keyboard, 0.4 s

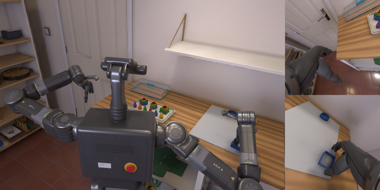R 529 702 807, 0 100 0, 69 0 73, 79, tips 15 -1 125, 24 94 126, 6 94 125, -10 40 66, -22 39 60. L -319 621 1089, 0 100 0, -8 0 -100, 96, tips 15 12 123, 21 -106 124, 4 -106 125, -13 -107 122, -28 -104 102. Base. Camera 758, 1 49 87, 100 -2 0

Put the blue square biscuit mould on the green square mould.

R> a1 f21 x22 thumb 0 5 0 index 0 -6 0 middle 0 -7 0
